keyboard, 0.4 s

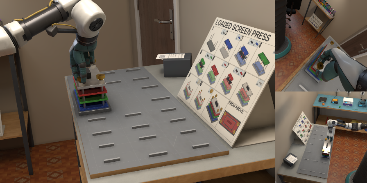R -197 334 1169, 0 100 0, -40 0 92, 31, tips 15 24 124, 24 70 125, 7 70 125, -10 41 66, -21 39 60. Base. Camera 1327, -2 32 95, 100 7 0

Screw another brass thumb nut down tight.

> x7 thumb 0 2 0 index 0 -5 0 middle 0 -4 0
